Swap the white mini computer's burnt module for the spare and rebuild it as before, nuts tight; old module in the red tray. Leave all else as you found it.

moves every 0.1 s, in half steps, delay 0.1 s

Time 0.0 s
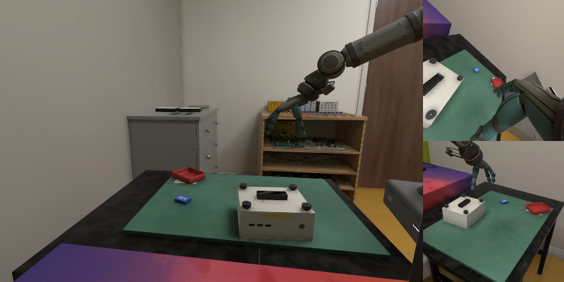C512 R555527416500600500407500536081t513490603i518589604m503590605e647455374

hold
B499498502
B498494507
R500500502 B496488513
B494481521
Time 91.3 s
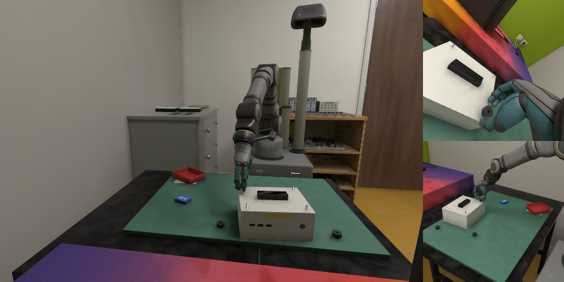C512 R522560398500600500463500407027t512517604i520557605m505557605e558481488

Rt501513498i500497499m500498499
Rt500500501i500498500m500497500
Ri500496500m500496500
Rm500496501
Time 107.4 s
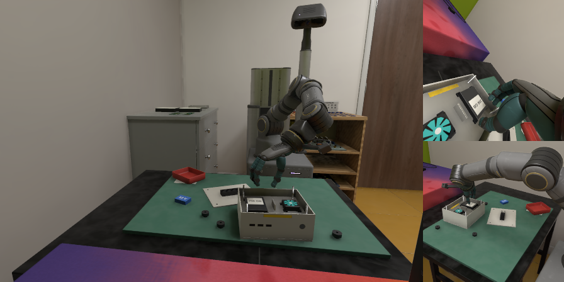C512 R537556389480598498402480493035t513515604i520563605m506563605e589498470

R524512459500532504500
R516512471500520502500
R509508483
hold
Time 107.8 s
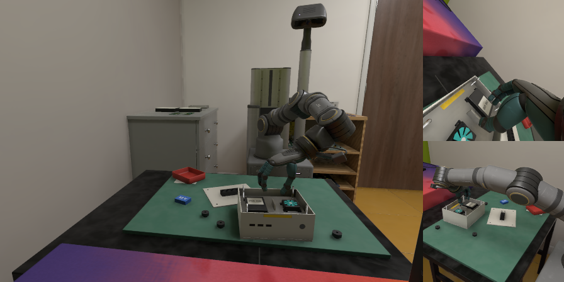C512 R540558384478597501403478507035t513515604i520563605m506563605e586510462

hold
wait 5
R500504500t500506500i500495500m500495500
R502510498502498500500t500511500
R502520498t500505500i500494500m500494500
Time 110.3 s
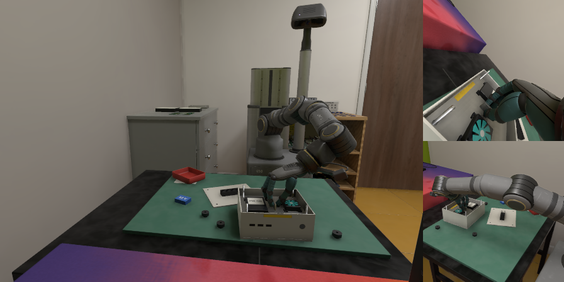C512 R541566383478597502403478506003t513532605i520548605m506548605e586514461

Rt500501499i500495500m500495500
Rt501512496i498495498m499496498
Rt504532483i496486493m498487492
Rt508545465i494478486m498479484
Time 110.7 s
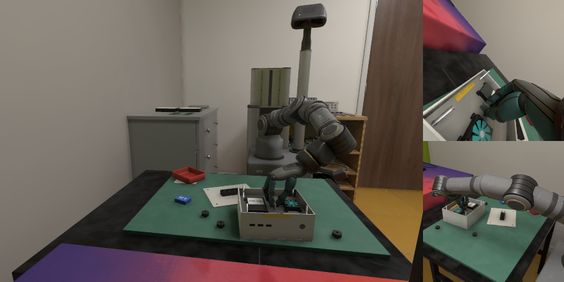C512 R540567383478597502403478506000t513535605i520546605m506546605e586514461

R500500502t509546460i494475484m497477482
Rt509546461i493474484m495476482
Rt509544462
hold
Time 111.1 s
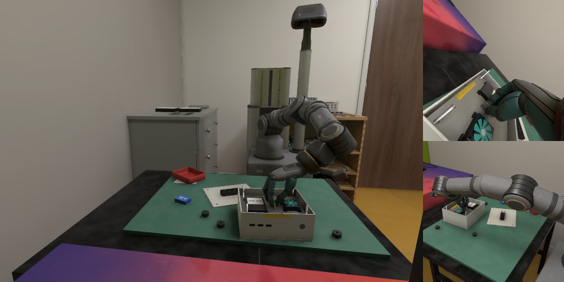C512 R541567383478597502403478506000t513537604i520546605m506546605e586514461

R498496500
R498490500
R498482500
R498472500
R500466500
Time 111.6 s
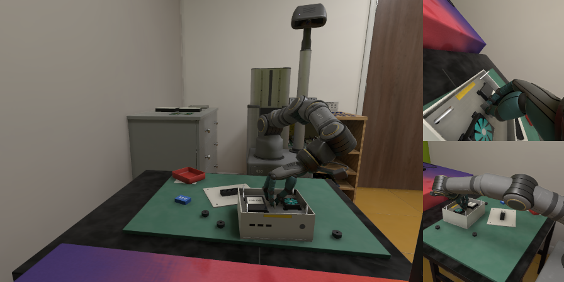C512 R541565383478598502403478506000t513537604i520546605m506546605e586513461

R500462502
R500458502
R498456502
R498454502
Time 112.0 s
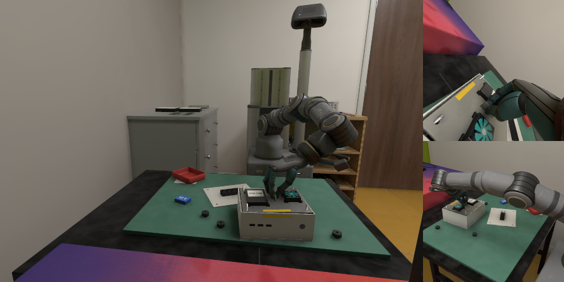C512 R541559383478598502403478506000t513537604i520546605m506546605e585511461

R500448504
R507440512500502502500
R522442531t509544463i493473483m497475481
R537450554
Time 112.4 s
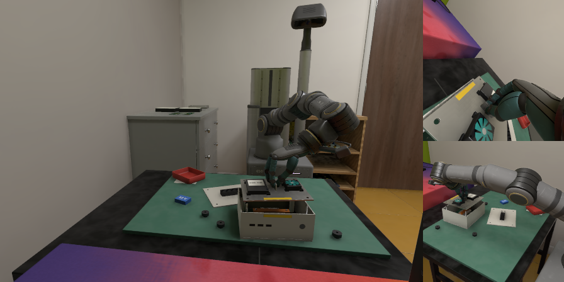C512 R541551385477597502403477507000t513537604i520546605m506546605e586508463

R555468577500504500500
R564482594
R570492602
R575498608502504500500
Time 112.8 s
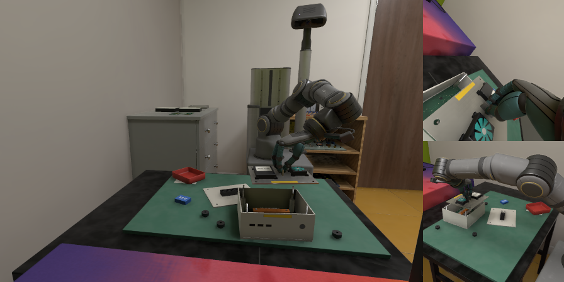C512 R550547397477597502403477508000t513537604i520546605m506546605e594495474

R575502608502506500500
R575506608
R573512608502506500500
R572520606
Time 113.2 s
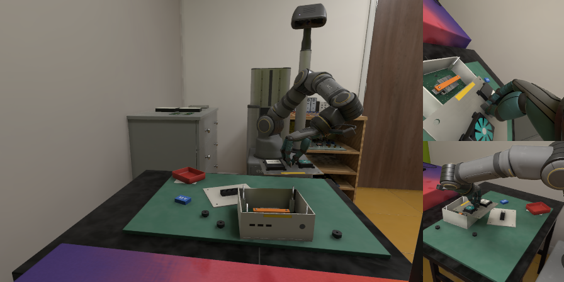C512 R562548413478597502403477511000t513537604i520546605m506546605e599486487

R572530604502504500500
R568542600502506500500
R564558592
R557574583500506500500
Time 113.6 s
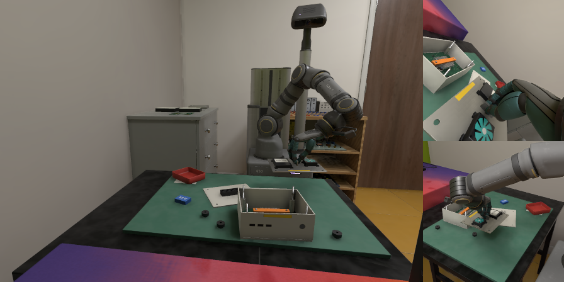C512 R573554429478597503403477513000t513537604i520546605m506546605e599481497

R546590565
R535600550500504500500
R522598533
R513586519
